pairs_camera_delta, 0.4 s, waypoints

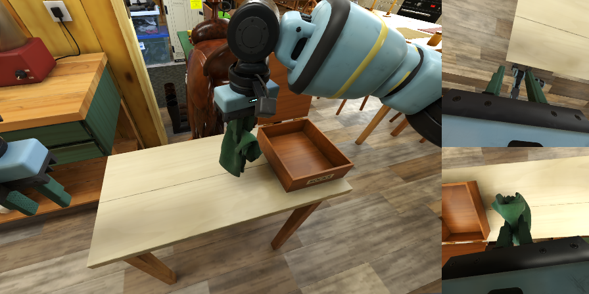R 46 -26 405, 0 68 73, -91 30 -28, 12. L -298 96 304, 0 68 73, 96 -21 20, 40. Base. Head -3 47. Camera 492, 0 -68 -73

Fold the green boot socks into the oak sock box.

R: position x=+10 y=-4 z=+4 rotation rx=+0.0 ry=-2.5 rz=-3.8 grip=-5 | L: position x=+0 y=+0 z=+0 | base forward=+0 left=+0 turn_left=+0.0
